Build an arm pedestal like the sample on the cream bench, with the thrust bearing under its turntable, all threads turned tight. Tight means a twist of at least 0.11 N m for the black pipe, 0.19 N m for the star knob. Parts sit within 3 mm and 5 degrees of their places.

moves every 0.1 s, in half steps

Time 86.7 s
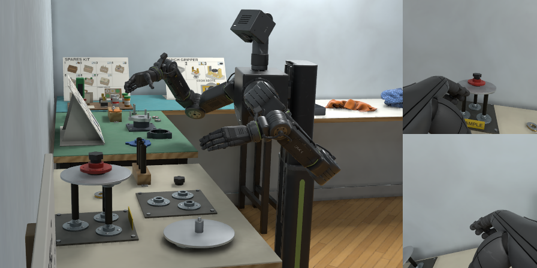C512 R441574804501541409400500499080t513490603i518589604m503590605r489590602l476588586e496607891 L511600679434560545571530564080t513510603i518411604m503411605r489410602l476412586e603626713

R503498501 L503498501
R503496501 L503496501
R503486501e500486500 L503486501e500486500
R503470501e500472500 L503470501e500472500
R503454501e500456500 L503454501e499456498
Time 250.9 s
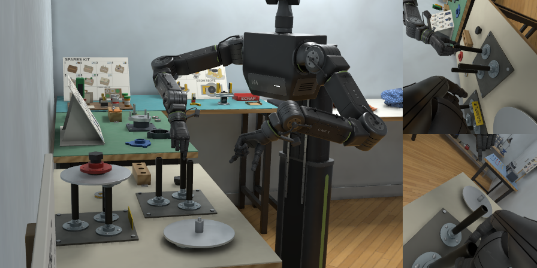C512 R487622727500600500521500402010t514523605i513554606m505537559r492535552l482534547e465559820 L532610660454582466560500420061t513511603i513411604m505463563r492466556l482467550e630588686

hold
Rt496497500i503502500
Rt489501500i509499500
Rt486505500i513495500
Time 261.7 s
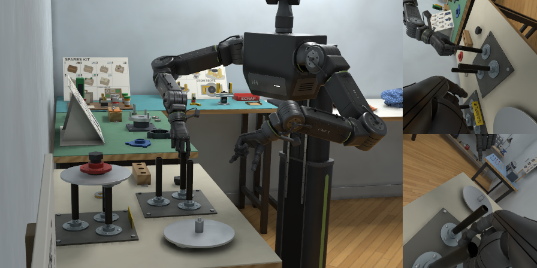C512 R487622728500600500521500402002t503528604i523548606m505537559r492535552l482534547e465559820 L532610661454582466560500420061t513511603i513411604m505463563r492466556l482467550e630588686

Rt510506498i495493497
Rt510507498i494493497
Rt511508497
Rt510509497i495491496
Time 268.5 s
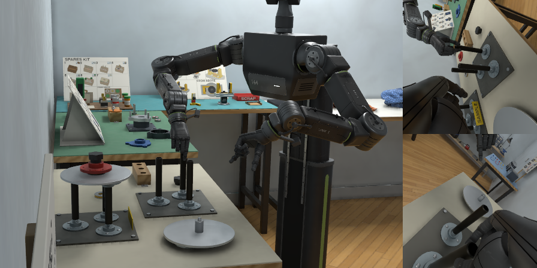C512 R487622728500600500521500402013t515521604i512556606m505537559r492535552l482534547e465559820 L532610660454582466560500420061t513511603i513411604m505463563r492466556l482467550e630588686

Rt493498500i506501500
Rt488503500i512497500
Rt486506500i513494500
Rt491508500i508493500
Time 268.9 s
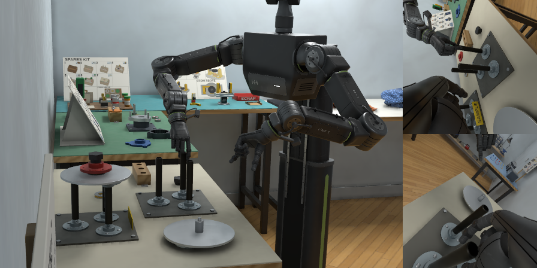C512 R487622728500600500521500402008t501524604i526553606m505537559r492535552l482534547e465559820 L532610661454582466560500420061t513511603i513411604m505463563r492466556l482467550e630588686

Rt499508500i500492499
Rt506510500i495490498
Rt509510499i494489497
Rt509506500i495493498
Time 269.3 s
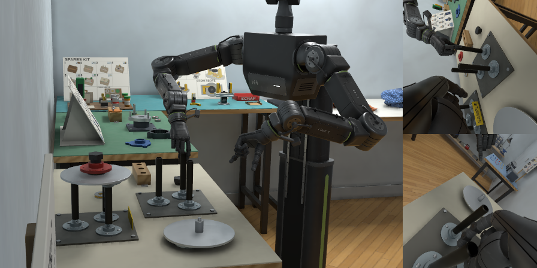C512 R487622728500600500521500402000t502529604i524547606m505537559r492535552l482534547e465559820 L532610661454582466560500420061t513511603i513411604m505463563r492466556l482467550e630588686

Rt509506499
Rt510506499i495493497
Rt510506498i494493497
Rt511507497
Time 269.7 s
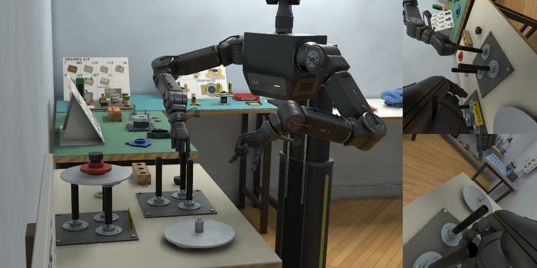C512 R487622728500600500521500402005t505526605i521550606m505537559r492535552l482534547e465559820 L532610660454582466560500420061t513511603i513411604m505463563r492466556l482467550e630588686

Rt511508497i494492496
Rt510510497i495491496
hold
Rt507511497
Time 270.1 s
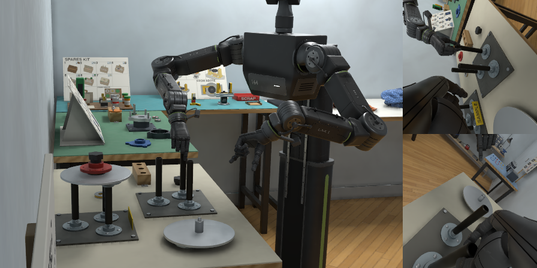C512 R487622727500600500521500402008t513524605i514553606m505537559r492535552l482534547e465559820 L532610660454582466560500420061t513511603i513411604m505463563r492466556l482467550e630588686

Rt503499500i499500500
Rt502496500i499503500
Rt500495500i499504500
Rt495497499i503502499
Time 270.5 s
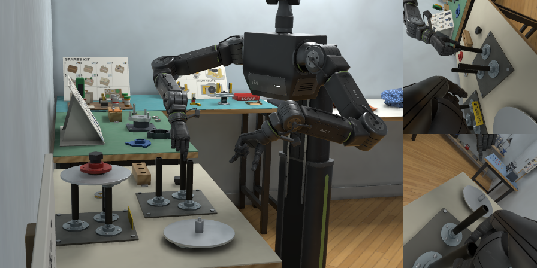C512 R487622728500600500521500402013t515521605i513556606m505537559r492535552l482534547e465559820 L532610661454582466560500420061t513511603i513411604m505463563r492466556l482467550e630588686

R501500502t489500500i509499500
Rt486505500i513495500
Rt488507500i510494500
Rt496508499i504493499
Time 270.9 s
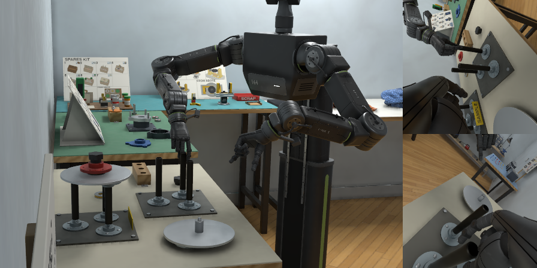C512 R487622728500600500521500402006t500525604i527551606m505537559r492535552l482534547e465559820 L532610661454582466560500420061t513511603i513411604m505463563r492466556l482467550e630588686

Rt504509499i497491498
Rt509510499i494489498
Rt509507500
Ri495493498
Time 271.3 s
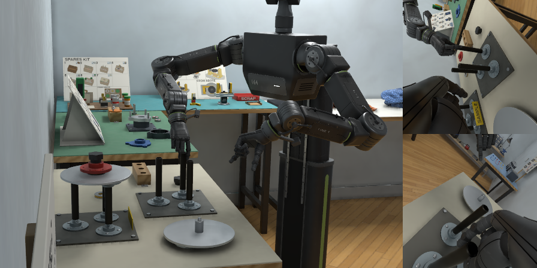C512 R487622728500600500521500402001t502528604i524547606m505537559r492535552l482534547e465559820 L532610661454582466560500420061t513511603i513411604m505463563r492466556l482467550e630588686

Rt509506499i495494497
Rt510507498i494494496
Rt511507497i494493496
Rt511508497i494493497
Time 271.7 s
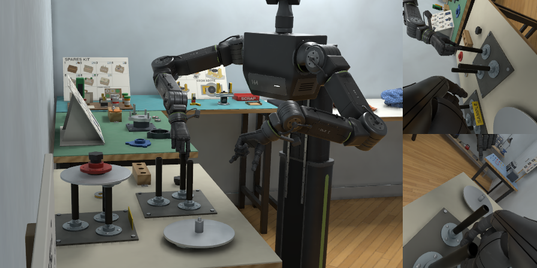C512 R487622728500600500521500402006t507525604i519551606m505537559r492535552l482534547e465559820 L532610661454582466560500420061t513511603i513411604m505463563r492466556l482467550e630588686

Rt510509497i495491497
Rt509511497i496490497
hold
Rt502500500i498500500
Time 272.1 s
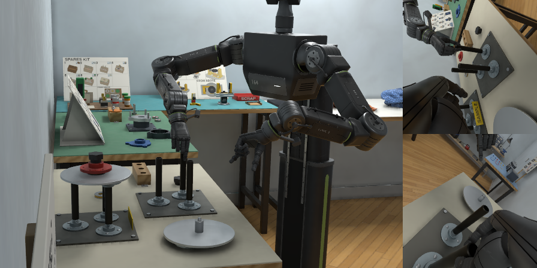C512 R487622727500600500521500402008t515524605i513553606m505537559r492535552l482534547e465559820 L532610660454582466560500420061t513511603i513411604m505463563r492466556l482467550e630588686

Rt501497500i499502500
Rt500496499i499504499
Rt498497499i502503499
Rt492499500i507501500
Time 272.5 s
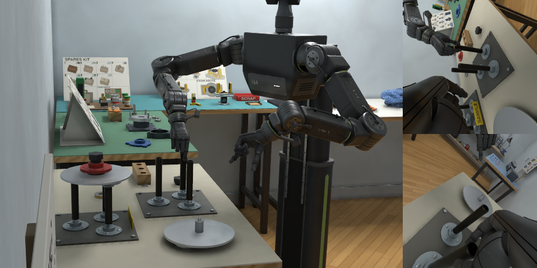C512 R487622728500600500521500402013t514521604i514557605m505537559r492535552l482534547e465559820 L532610661454582466560500420061t513511603i513411604m505463563r492466556l482467550e630588686

Rt487503500i512497500
Rt486506500i512493500
Rt493507500i507493500
Rt501509500i500492499
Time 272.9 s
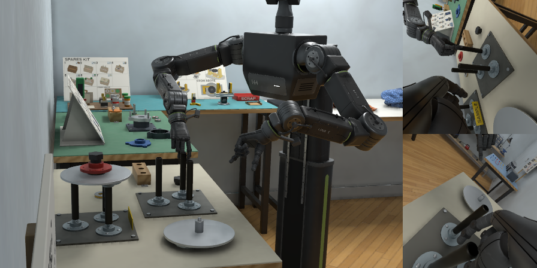C512 R487622728500600500521500402004t500527604i527550606m505537559r492535552l482534547e465559820 L532610661454582466560500420061t513511603i513411604m505463563r492466556l482467550e630588686

Rt507510499i494490497
Rt508510499i493490497
Rt509506499i495493498
hold
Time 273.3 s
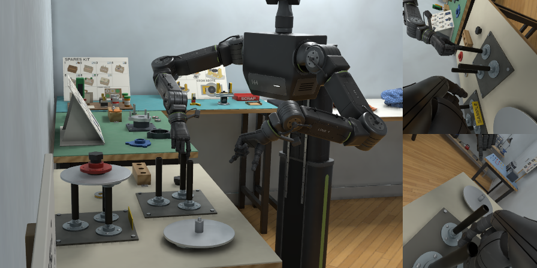C512 R487622728500600500521500402002t503528604i523548606m505537559r492535552l482534547e465559820 L532610661454582465560500420061t513511603i513411604m505463563r492466556l482467550e630588686

Rt510506498i496493497
Rt510507498i495493497
Rt511508497i494493496
Ri494492496
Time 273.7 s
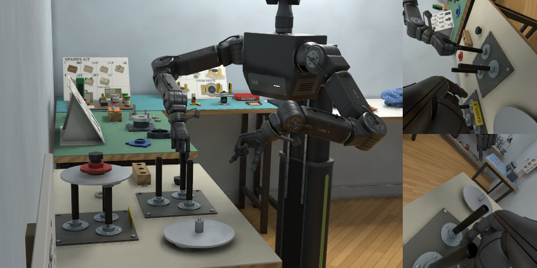C512 R487622727500600500521500402006t508525604i519551606m505537559r492535552l482534547e465559820 L532610660454582466560500420061t513511603i513411604m505463563r492466556l482467550e630588686

Rt509510497i494491497
Rt508511497
hold
Rt503499499i499501499
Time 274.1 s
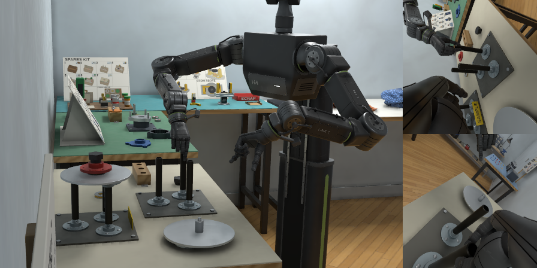C512 R487622727500600500521500402008t515524605i513553606m505537559r492535552l482534547e465559820 L532610660454582466560500420061t513511603i513411604m505463563r492466556l482467550e630588686

Rt501496499i499504499
Rt500496500
Rt494497500i505502500
Rt488501500i510498500
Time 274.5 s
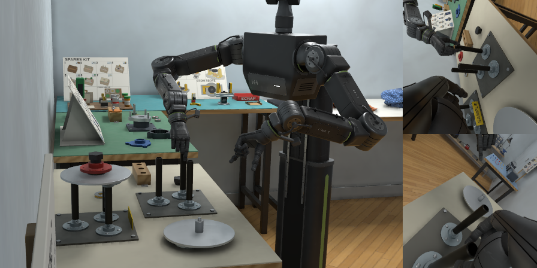C512 R487622728500600500521500402014t512520604i516557606m505537559r492535552l482534547e465559820 L532610661454582466560500420061t513511603i513411604m505463563r492466556l482467550e630588686

Rt485505500i513495500
R501500502t490507500i509493500
Rt498508500i503492500
Rt505510499i496490498
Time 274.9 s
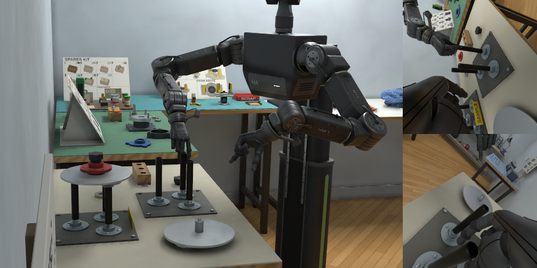C512 R487623728500600500521500402002t501528604i526548606m505537559r492535552l482534547e465559820 L532610661454582466560500420061t513511603i513411604m505463563r492466556l482467550e630588686

Rt509510499i494489497
Rt509506500i495493498
Rt509506499
Rt509506499i494493497
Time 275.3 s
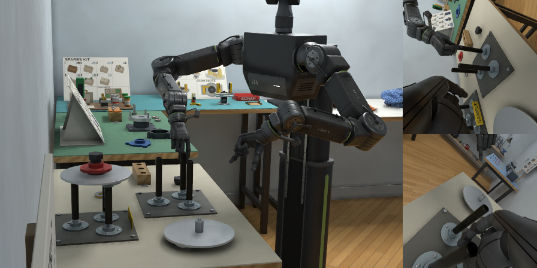C512 R487623728500600500521500402002t503528604i524548606m505537559r492535552l482534547e465559820 L532610661454582466560500420061t513511603i513411604m505463563r492466556l482467550e630588686

Rt510506498i494493497
Rt511507497i494493496
Rt511508497i495492496
Rt510509497i495491496
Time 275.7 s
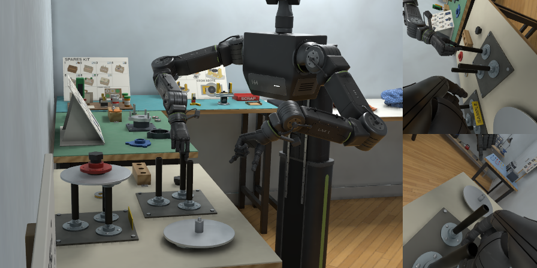C512 R487623727500600500521500402007t509525604i518552606m505537559r492535552l482534547e465559820 L532610660454582466560500420061t513511603i513411604m505463563r492466556l482467550e630588686

Rt509510497
Rt507511497i498489497
Rt503500500i498500500
Rt502497500i499503500
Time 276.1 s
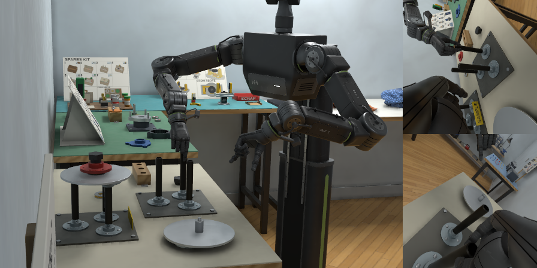C512 R487623727500600500521500402009t515523604i513554606m505537559r492535552l482534547e465559820 L532610660454582466560500420061t513511603i513411604m505463563r492466556l482467550e630588686

Rt501496500i499504500
Rt497497499i502502499
Rt490499500i508500500
Rt486504500i513496500
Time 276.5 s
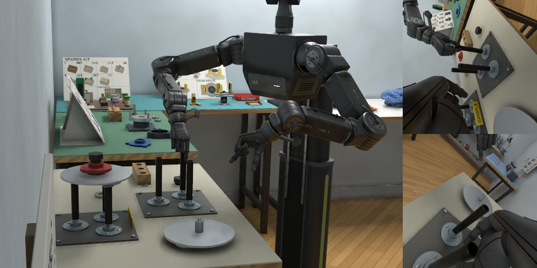C512 R487623728500600500521500402014t509520604i518556606m505537559r492535552l482534547e465559820 L532610661454582466560500420061t513511603i513411604m505463563r492466556l482467550e630588686

Rt487507500i512494500
Rt494508499i505492499
Rt503509499i498491498
Rt508510499i494489497
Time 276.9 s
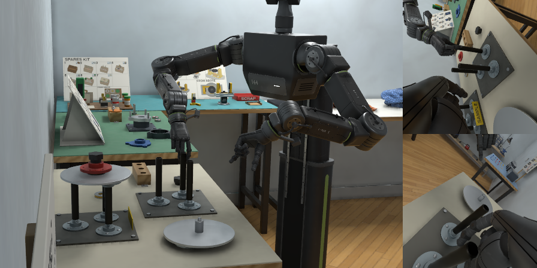C512 R487623728500600500521500402001t501529604i525547605m505537559r492535552l482534547e465559820 L532610661454582466560500420061t513511603i513411604m505463563r492466556l482467550e630588686

Rt510507500
Ri495493498
Rt509506499
Rt509506498i494494497
Rt510507498i494493497
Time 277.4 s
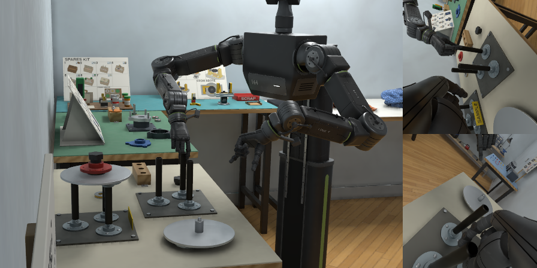C512 R487622728500600500521500402003t504527604i523548606m505537559r492535552l482534547e465559820 L532610661454582466560500420061t513511603i513411604m505463563r492466556l482467550e630588686

Rt511508498i494493497
Rt511509497i495492497
Rt510510497i495491497
Rt509511496
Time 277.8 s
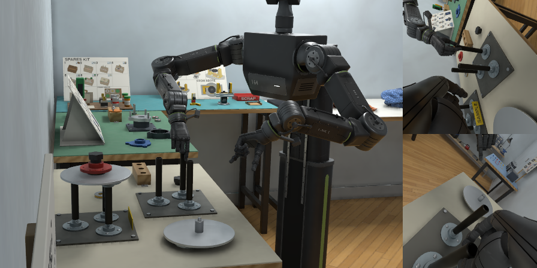C512 R487623727500600500521500402008t511524605i516552606m505537559r492535552l482534547e465559820 L532610660454582466560500420061t513511603i513411604m505463563r492466556l482467550e630588686

Rt504500499i497500499
Rt503498499i499502499
Rt502496500i499504500
Rt499497500i500503500
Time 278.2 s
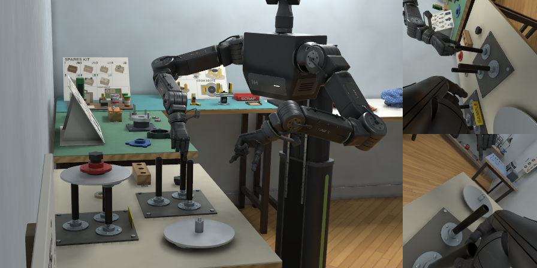C512 R487623727500600500521500402012t515522604i513555606m505537559r492535552l482534547e465559820 L532610660454582466560500420061t513511603i513411604m505463563r492466556l482467550e630588686

Rt493498500i506501500
Rt487502500i511497500
Rt486506500i513494500
Rt491508500i508493500
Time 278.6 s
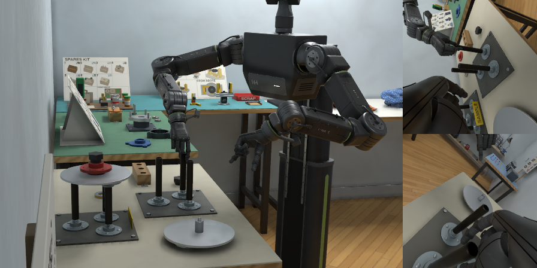C512 R487623728500600500521500402011t503522604i524554606m505537559r492535552l482534547e465559820 L532610661454582466560500420061t513511603i513411604m505463563r492466556l482467550e630588686

Rt499509500i501492499
Rt506510499i495490497
Rt509510499i494489497
Rt509506499i495493498
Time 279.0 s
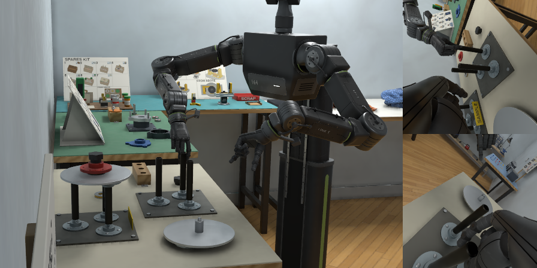C512 R487623728500600500521500402000t502529604i525547605m505537559r492535552l482534547e465559820 L532610661454582466560500420061t513511603i513411604m505463563r492466556l482467550e630588686

Rt509505499
Rt509506499i494494497
Rt510506498
Rt511507497i494493496
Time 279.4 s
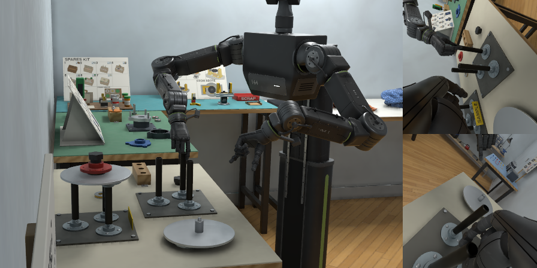C512 R487623727500600500521500402004t504527604i521549606m505537559r492535552l482534547e465559820 L532610661454582466560500420061t513511603i513411604m505463563r492466556l482467550e630588686

Rt511509497i495492496
Rt510510497i495491497
Rt508511497i496490497
Rt507511497
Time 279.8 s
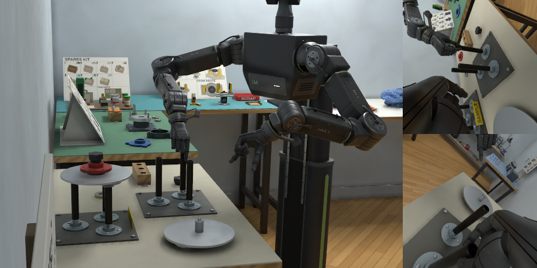C512 R487623727500600500521500402008t512525604i515552606m505537559r492535552l482534547e465559820 L532610661454582466560500420061t513511603i513411604m505463563r492466556l482467550e630588686

Rt504499500i498501500
Rt503496500i499504500
Rt502496500
R499500503t496497499i503502499
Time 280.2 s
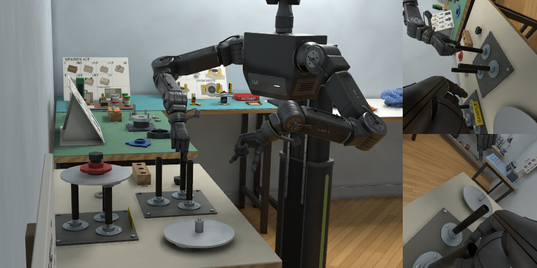C512 R487623727500600500521500402012t515521605i513556606m505537559r492535552l482534547e465559820 L532610660454582466560500420061t513511603i513411604m505463563r492466556l482467550e629588686

Rt489500500i509499500
Rt486505500i513496500
Rt488507500i511494500
Rt496508499i504492499
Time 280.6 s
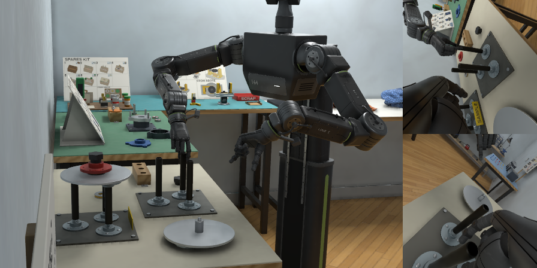C512 R487623728500600500521500402008t501524604i526553606m505537559r492535552l482534547e465559820 L532610661454582466560500420061t513511603i513411604m505463563r492466556l482467550e630588686

Rt504509499i497491498
Rt508510499i493489497
Rt509506500i494492498
Ri495493498
Rt509506499i495493497
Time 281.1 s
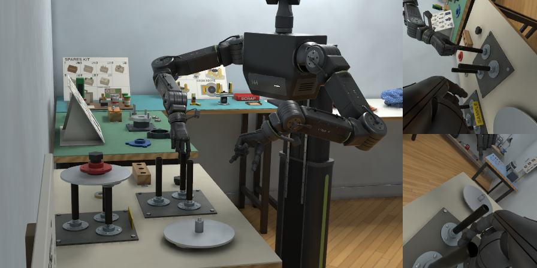C512 R487623728500600500521500402001t502528604i523548606m505537559r492535552l482534547e465559820 L532610661454582466560500420061t513511603i513411604m505463563r492466556l482467550e630588686

Rt510506498i495493497
Rt511506498i494493497
Rt512507498
Rt513508498i495492497
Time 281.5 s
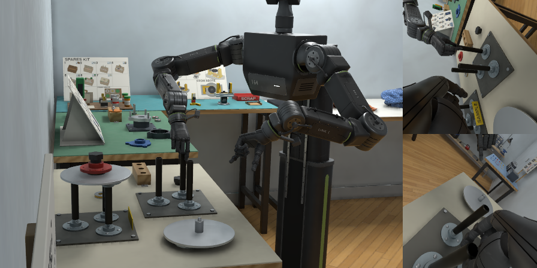C512 R487623727500600500521500402005t504526604i519550606m505537559r492535552l482534547e465559820 L532610660454582466560500420061t513511603i513411604m505463563r492466556l482467550e630588686

Ri496491496
Rt513510497
Rt509509498i498490497
Rt508503499i498495498
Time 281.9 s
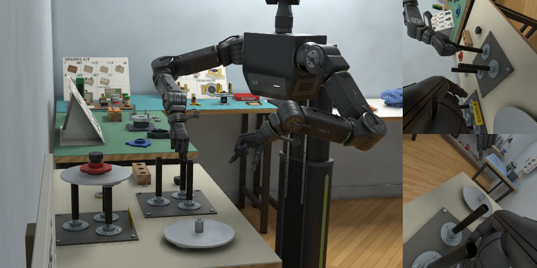C512 R486623727500600500521500402007t507526604i514553606m505537559r492535552l482534547e465559820 L532610660454582466560500420061t513511603i513411604m505463563r492466556l482467550e630588686

Rt508497500i498502499
Rt508494500i499504500
Rt504496500
Rt499497500i501502500
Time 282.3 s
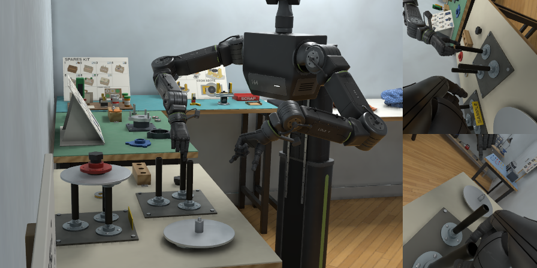C512 R487623728500600500521500402014t515520604i512556606m505537559r492535552l482534547e465559820 L532610661454582465560500420061t513511603i513411604m505463563r492466556l482467550e630588686

Rt497499500i503501500
Rt497500500
Rt501500500i499500500
Rt501501501i498501500m500499503r500500502l500500501
Rt500501501l501499503
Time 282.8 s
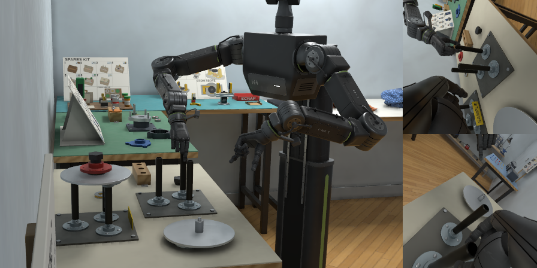C512 R487623727500600500521500402014t513520604i513558606m505536561r492535553l482534548e465559820 L532610661454582466560500420061t513511603i513411604m505463563r492466556l482467550e630588686

Ri499497499m500500503r500499503
Rt499506500i500493500
R502500504i500494500
Rt500506500i500499500
